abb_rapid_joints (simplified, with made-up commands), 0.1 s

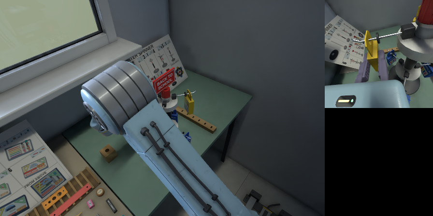R joints -5 41 -11 104 -108 88 -62, 571 -211 265, 0 -98 -18, -100 0 -1, 18. Torso joints 465. Base. Camera 128 137 738, 53 -50 -69, -73 -68 -8
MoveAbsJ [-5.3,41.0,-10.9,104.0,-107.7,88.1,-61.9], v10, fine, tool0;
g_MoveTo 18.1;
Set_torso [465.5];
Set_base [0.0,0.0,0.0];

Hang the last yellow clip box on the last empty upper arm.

MoveAbsJ [-5.2,41.1,-10.9,104.3,-107.8,88.0,-61.4], v40, fine, tool0;
g_MoveTo 30.4;
